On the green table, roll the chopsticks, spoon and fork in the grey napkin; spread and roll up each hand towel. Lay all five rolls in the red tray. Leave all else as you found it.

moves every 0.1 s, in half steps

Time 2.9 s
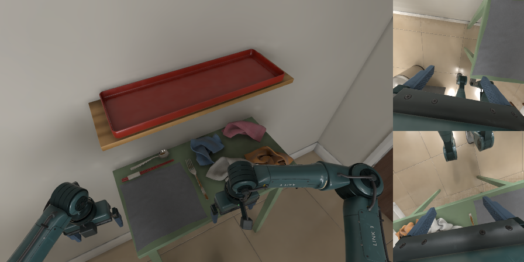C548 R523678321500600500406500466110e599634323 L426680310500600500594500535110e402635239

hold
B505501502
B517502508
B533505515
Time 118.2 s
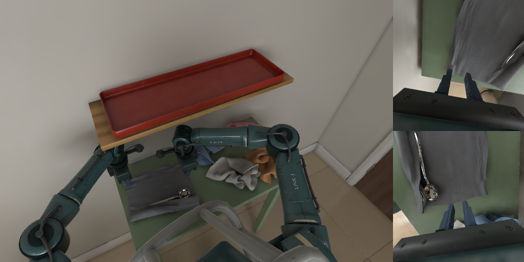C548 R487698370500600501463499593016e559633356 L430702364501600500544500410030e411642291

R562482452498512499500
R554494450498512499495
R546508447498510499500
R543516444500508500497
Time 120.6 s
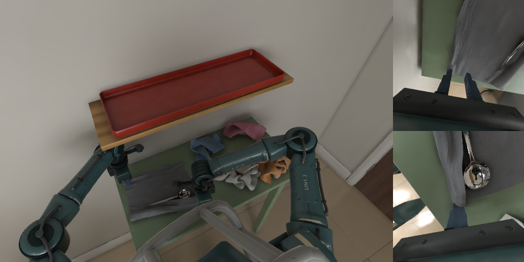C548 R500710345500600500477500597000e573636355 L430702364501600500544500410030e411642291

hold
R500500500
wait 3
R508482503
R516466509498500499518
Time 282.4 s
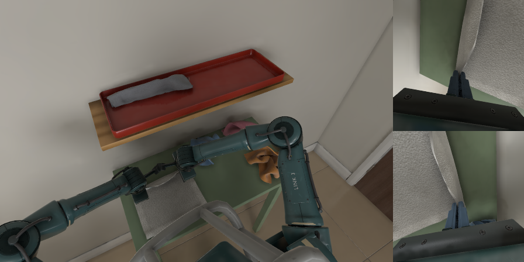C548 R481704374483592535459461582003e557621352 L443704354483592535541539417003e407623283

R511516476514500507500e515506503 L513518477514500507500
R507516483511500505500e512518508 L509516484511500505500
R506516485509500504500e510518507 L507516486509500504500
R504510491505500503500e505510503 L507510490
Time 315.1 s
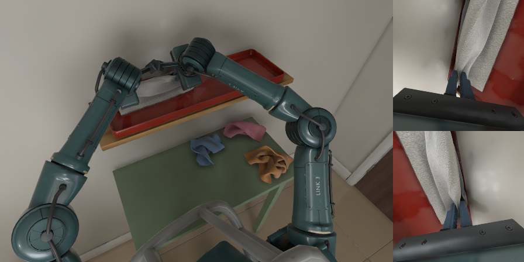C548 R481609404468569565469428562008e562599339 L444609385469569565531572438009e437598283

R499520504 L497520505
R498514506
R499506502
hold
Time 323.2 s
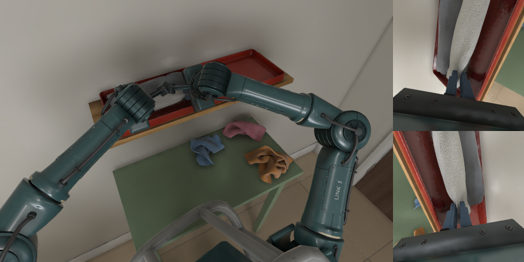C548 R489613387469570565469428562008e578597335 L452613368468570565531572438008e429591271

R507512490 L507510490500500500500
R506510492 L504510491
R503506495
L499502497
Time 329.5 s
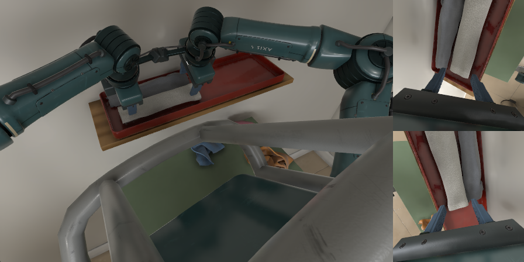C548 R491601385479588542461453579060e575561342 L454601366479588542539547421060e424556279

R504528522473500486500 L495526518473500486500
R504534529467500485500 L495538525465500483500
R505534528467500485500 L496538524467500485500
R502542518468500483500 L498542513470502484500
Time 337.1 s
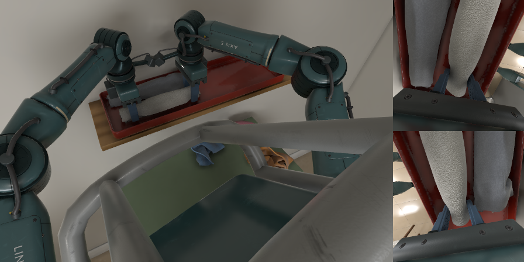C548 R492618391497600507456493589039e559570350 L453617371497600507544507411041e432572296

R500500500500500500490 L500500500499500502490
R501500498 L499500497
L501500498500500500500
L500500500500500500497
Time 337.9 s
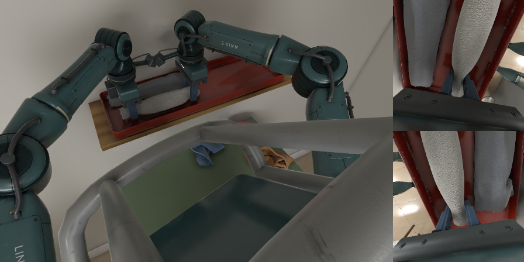C548 R492618391497600507456493589029e559570350 L453617371497600506544507410021e432572296

R501500498 L501500498
hold
hold
L498498499500500500496
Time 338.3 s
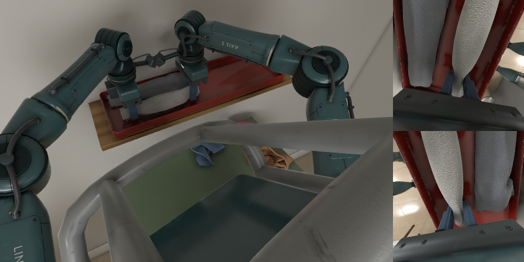C548 R492618390497600507456493589021e559570350 L453617370497600506544507410021e432572296

L498498499500500500509
R500500500 L500500500
hold
R500500500500502500496
R500500500500500500509
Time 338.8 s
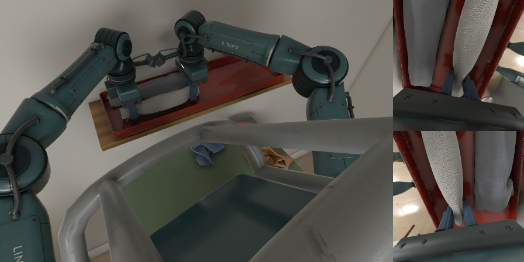C548 R492618390497600507456493590020e560570350 L453617370497600506544507410021e432572296

R500500500500500500497 L500500500500500500497
L502500501
hold
L502500501
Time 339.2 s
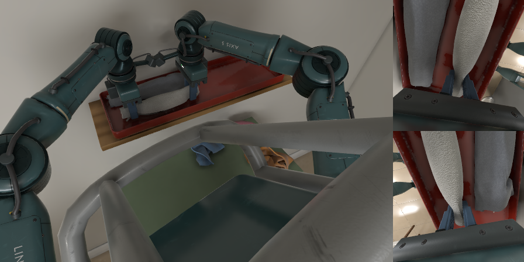C548 R492618390497600507456492590019e560570350 L453617371497600506544507410019e432572296

hold
hold
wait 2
R503476495502500501500 L502476494503500502500
R505452486505500503500 L505452486506500502500
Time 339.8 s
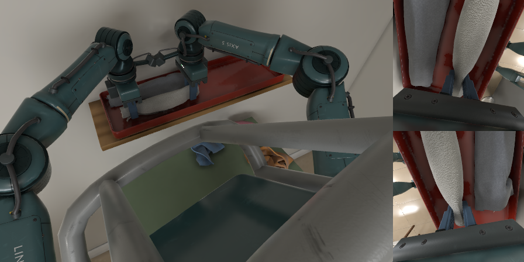C548 R492616390497600507456492589019e560570349 L453616370496600507544508410019e432571295

R505444475509500504500 L505442475508500503497
R507452466509500504500 L507452466509500504500
R508466457508500503500 L508464457509500504500
R509476448507500505500 L509476448508500503500e464462454
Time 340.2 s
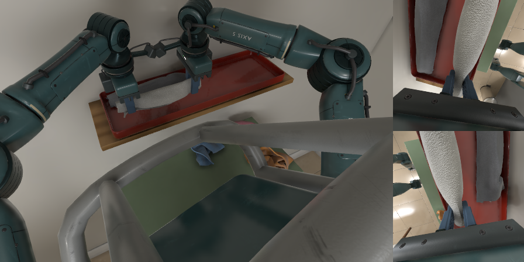C548 R494606383494599514457485589019e566564346 L455605363493599514543515411018e427564288

R510486436505500503500 L509486438505500503500e463464448
R510496429503500502500 L510496429503500502500e460472448
R508508425503500502500 L510508425504500501500e457480449
R506518427503500502500 L509518426504500501500e458486452
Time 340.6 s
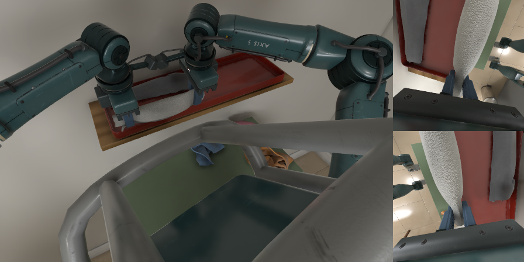C548 R496605369491598518457480588019e574561343 L457604348492598518543520412018e418557277

R506530431 L507528432e464494461
R505538440 L505538440e470500470
R502544448 L502546448e474504475
R501548452 L501548452
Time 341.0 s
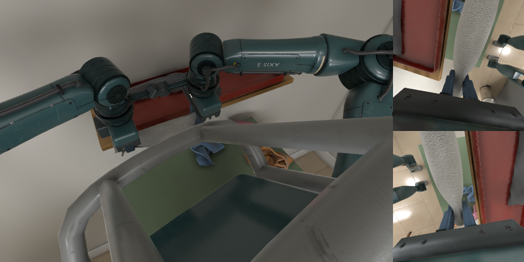C548 R497612355491598519457479588019e578561342 L458612335491598519543521412018e411557269

R502550455e500500500 L503550453
R502546458 L502546458
R499528473500500500500 L501530474
R500510490 L501510491
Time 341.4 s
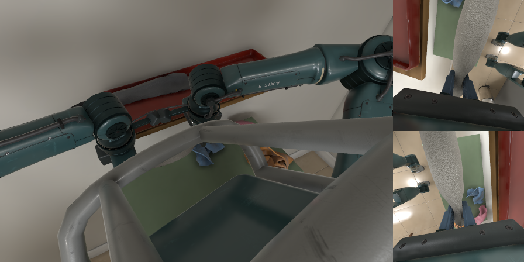C548 R497621347491598519457479588019e577561342 L458621327491598519543521412018e407558266

hold
R502500501
hold
hold
R500502500 L500502500
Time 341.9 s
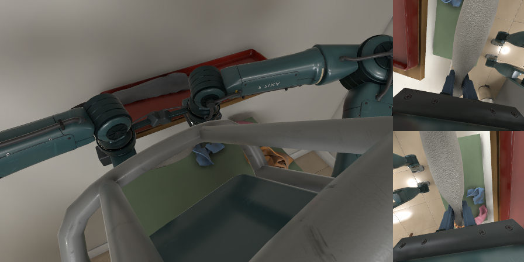C548 R497622347491598519457479588019e577561342 L458621327491598519543521412018e407558266

R500510500e500510500 L500510500e501508498
R500522500e500524500 L500524500e501522498
R500534500e500536500 L500534500e501536498
R500544500e500542500 L500544500e500542500
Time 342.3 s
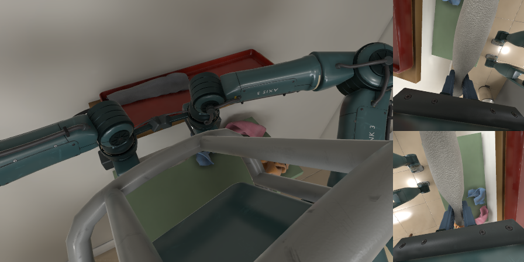C548 R497625347491598519457479588019e577566342 L458625327491598519543521412018e407563266

R500552500e499546502 L500552500e499546502
R500550500e499546502 L500550500e499546502
R500548500e499544502 L500546500e499544502
R500540500e500540500 L500540500e500540500
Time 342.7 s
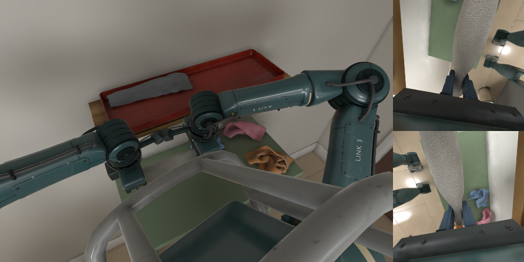C548 R497637347491598519457479588019e577576343 L458637327491598519543521412018e407573267

R500540500e500540500 L500540500e500540500
R500540500e500540500 L500540500e500540500
R500540500e500540500 L500540500e500540500
R500540500e500540500 L500540500e500540500
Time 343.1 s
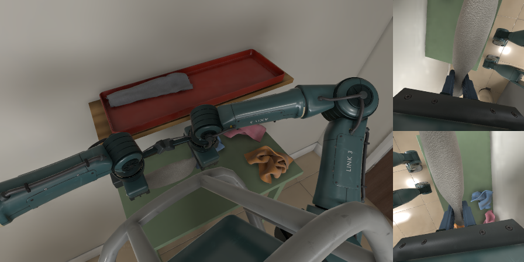C548 R497646347491598519457479588019e577584343 L458645327491598519543521412018e407581267

R500536500e500540500 L500538500e500540500
R500538500e500538500 L500538500e500538500
R500538500e500538500 L500538500e500538500
R500538500e500538500 L500538500e501538498
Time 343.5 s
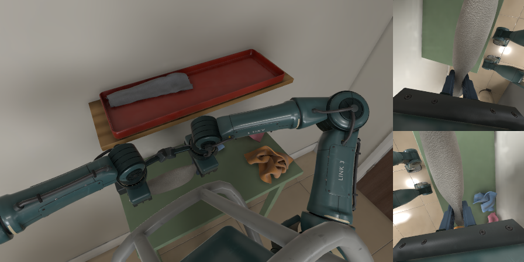C548 R497653347491598519457479588019e577593343 L458653327491598519543521412018e407590267

R500538500e500540500 L500538500e501540498
R500538500e500540500 L500538500e501540498
R500540500e500540500 L500538500e500540500
R500536500e501538498 L500536500e501538498
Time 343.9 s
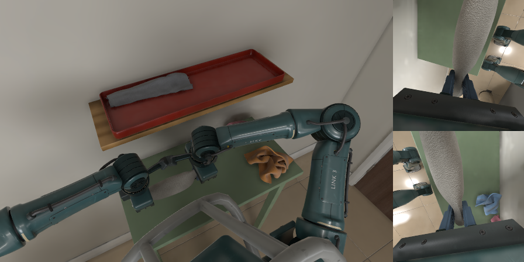C548 R497662347491598519457479588019e577602343 L458661327491598519543521412018e407598267

R500526500e501534496 L500526500e502536497
R500514500e499522497 L500514500e502522497
hold
hold
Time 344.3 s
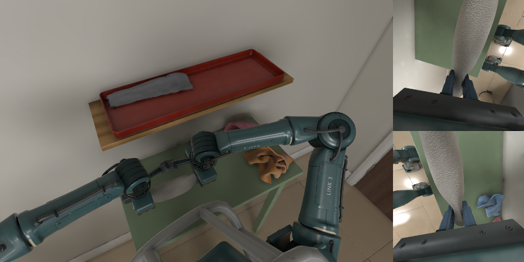C548 R497666347491598519457479588019e577607342 L458666327491598519543521412018e407603266

hold
hold
hold
R495534504497500498500 L494534505496500499500
R489568509492500497500 L488570511492500497500
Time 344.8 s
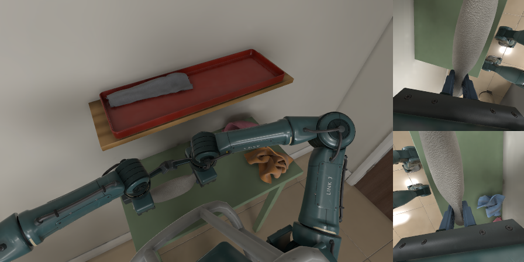C548 R497669347491598518457480588019e576607343 L458668327491598518543520412018e407604267

R485584514491500496500 L485586514492500497500
R487582515491500496500 L485582514492500497500e494536527
R486580524491500496500e467532523 L484580523491500496500e497538532
R482580536489500495500 L481582535489500495500e498548538
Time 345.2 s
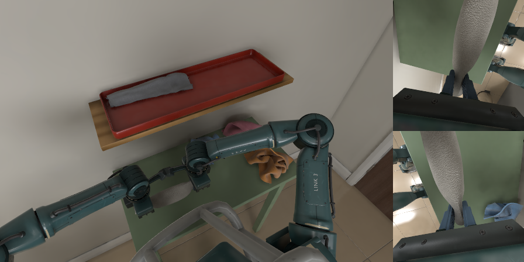C548 R493687351495599511457488589019e570615349 L454686331494599511543513411018e405613274

R479582541487500494500 L477584540487500494500e502554540
R480578540487500494500 L478578539487500494500e502552536
R486558527491500496500 L485558529492500494500
R491538516 L491538516495500497497
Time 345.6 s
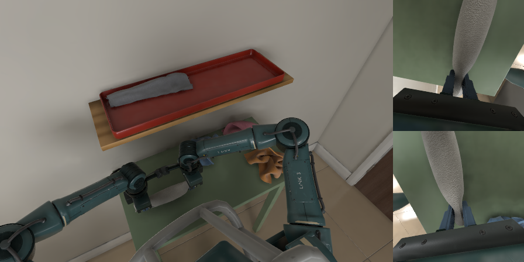C548 R489703359499600502456498590018e562624353 L450702339499600502544503410018e406624282

R495528511497500498500 L494528508
R496524509497500498500 L494524508498500499500
R498516506 L497516505
L499506502498500499500
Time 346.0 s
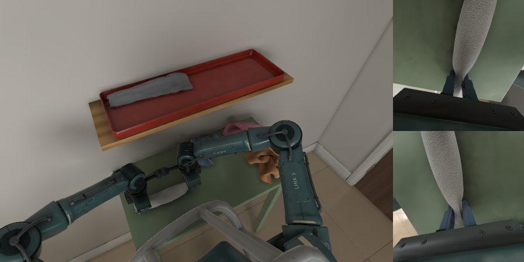C548 R489708361500600500456500590018e560627354 L449707341500600501544501410017e406628284

hold
hold
R500500500500500500540 L501502498499500502540
R500500500500500500540 L501502498499500502540
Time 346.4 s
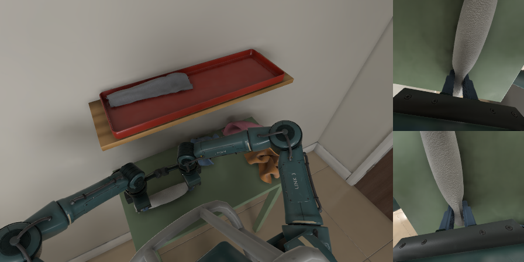C548 R489708361500600500456499590024e560627354 L449707341500600500544500410023e406628284

R500500500498500499540 L501504498500500500540
R500498500498500499540 L500500500500500500540
R500498500500500500538 L500498500500500500539
R500500500
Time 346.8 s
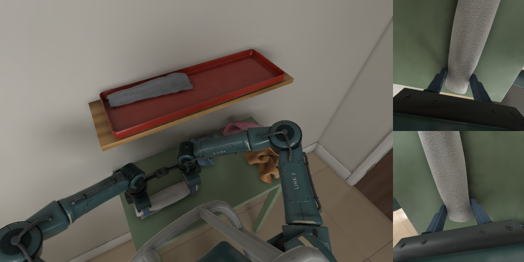C548 R489708361500600500456500590056e560627354 L449707341499600500544500410055e406628284

hold
hold
hold
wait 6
R500498500
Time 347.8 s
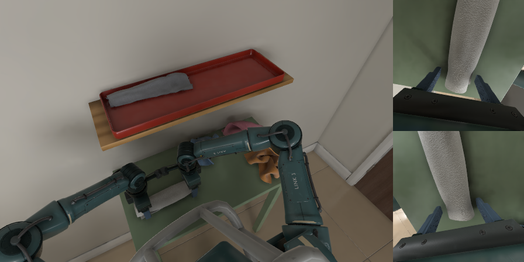C548 R489708361500600500456500590080e560627354 L449707341500600500544500410080e406628284

hold
hold
hold
R496486502 L501484503
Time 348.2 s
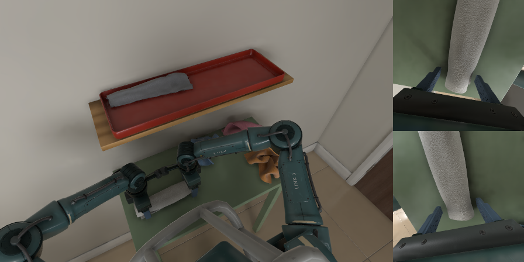C548 R489707361500600500456500590080e560627354 L449707341500600500544500410080e406628284

R492470504 L501468503
R492462504 L501460503
R492464504500500500460 L499466504498500499460e505480496
R494478505500500500460 L500480507498498499460e507486500
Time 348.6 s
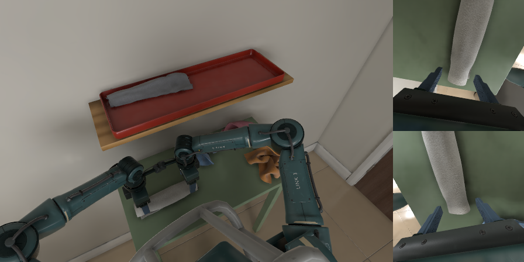C548 R487700362500600500456500590074e560625354 L449699342500600500544500410070e407624283

R494492508500500500460 L498492506500500500460e503498502
R495500507500500500462 L497500505500500500466
R495500507 L495500507
R497500508 L497500508
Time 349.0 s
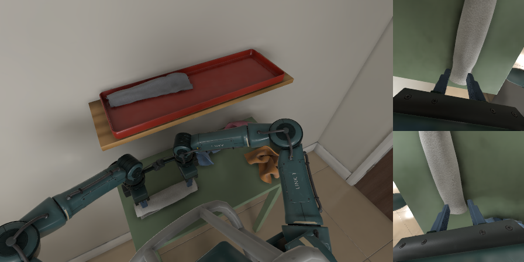C548 R486699363500600500456500590038e559625354 L449699343500600500544500410034e407624283

R498504506 L497504508
R498524503 L498524503
R499544502 L499542502
R500540500 L500540500
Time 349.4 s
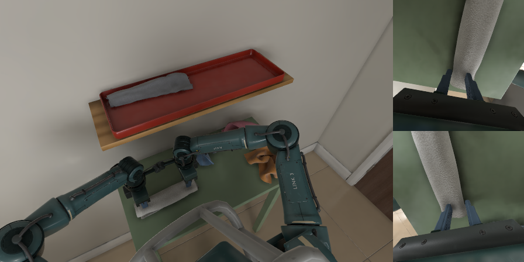C548 R486705364500600500456500590032e558627354 L448705344500600499544499410032e407627284

R500524500 L500524500
R500516500 L501516498
R500516500 L500514500
L500510500
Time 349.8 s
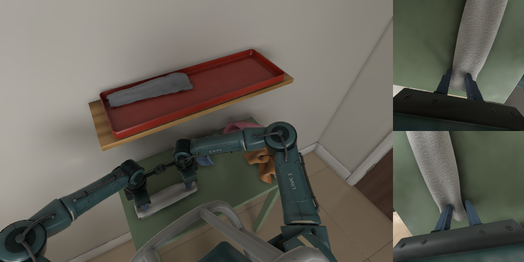C548 R485708364500600500456500590032e557629355 L448707344500600500544500410032e407629285

hold
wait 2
R500506500500500500496 L500506500500500500496
hold
R502506501500500500496
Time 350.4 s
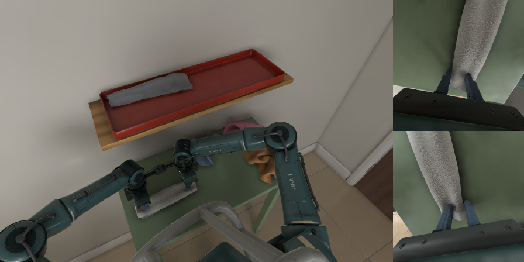C548 R486708364500600500456500590028e557629355 L448707344500600500544500410032e407629285

hold
R501506503500500500496
hold
R499506502500500500496 L499506502502500501496
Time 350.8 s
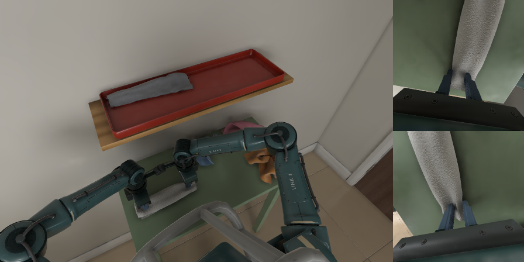C548 R486708364500600500456500590021e557629355 L449707344500600500544499410028e407630285

hold
R501506503502500501496 L499506502500500500496
hold
R501506503500500500496 L499506502502500501496
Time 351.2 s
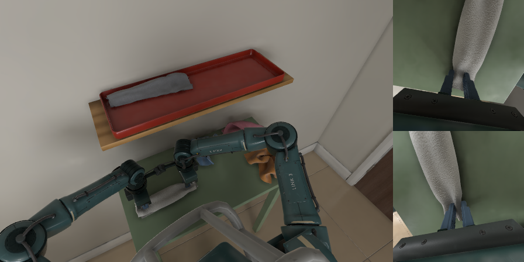C548 R486708364500600500456500590015e557629355 L449708344500600500544499410022e407630285

hold
R502508501500500500497 L496506502500500500496
hold
R502506501501500498497 L497506501500500500496
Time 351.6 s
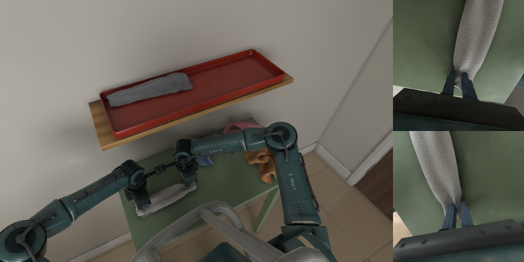C548 R485708364499600500456500590011e557629355 L449707344500600500544500410016e407630285

Le504492501
R502508501 L499506502501500503496
hold
R502506501498500499497 L500506500500500500497
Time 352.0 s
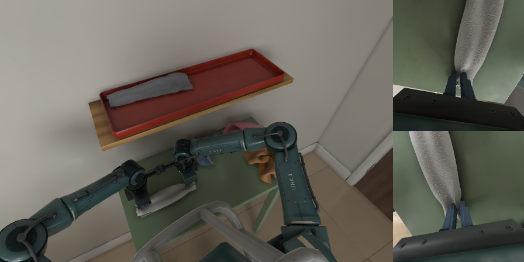C548 R485708364500600501456499590010e557629355 L449707344499600500544500410011e408628285

R502506501498500499505
L500508500500500500497
hold
hold
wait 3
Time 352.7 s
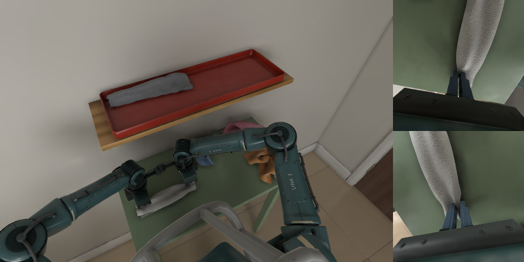C548 R485708364500600500456500590010e557629355 L448707344499600500544501410005e408628285

R499482504506500502500e506480495 L497482505503500502500
R498458511511500505500 L494458513509500504500
R497450512514500507500 L493450514514500507500
R494454513516502509500 L493454514518500510500
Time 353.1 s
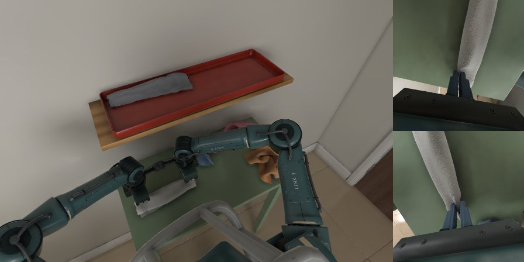C548 R485701366497600507456493589009e559625353 L448701346497600506544507410005e408624283

R492458512519500508500 L493456514520500509500
R494458513520500509500 L493458514519500508500
R494458513519500511500 L494458515518502510500
R494462513516500509500 L495462514516500509500
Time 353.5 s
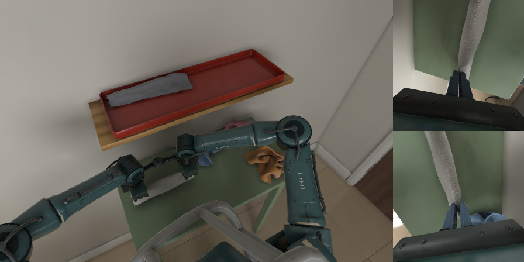C548 R484693368491598519457479588009e562619351 L446693348491598518543520412005e407618280

R496478509511500505500 L496476509511500505500
R498492503504500501505
hold
R500500500500500500500
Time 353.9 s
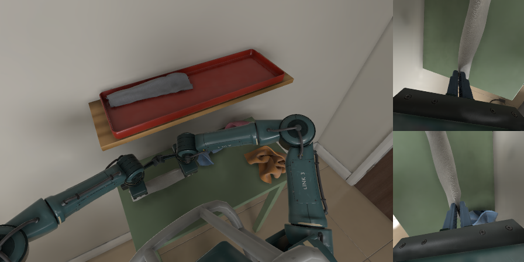C548 R483689369488596525458473586009e563618351 L446689350488596525542527414005e407617279

hold
hold
hold
hold
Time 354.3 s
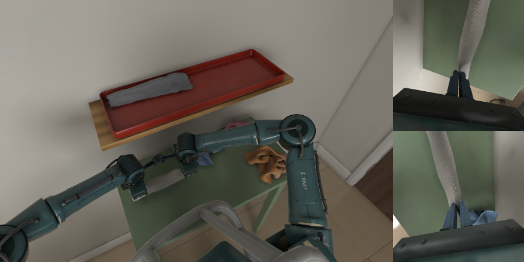C548 R483689369488596525458473586009e563618351 L446689350488596525542527414005e407617279

hold
hold
hold
hold
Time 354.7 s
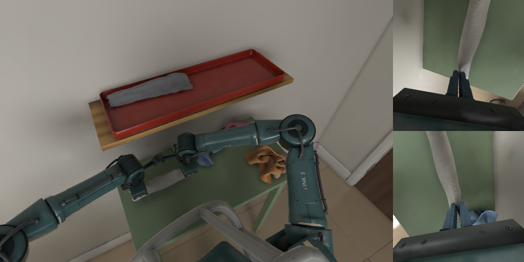C548 R483689369488596525458473586009e563618351 L446689350488596524542527414005e407617279

hold
hold
hold
hold
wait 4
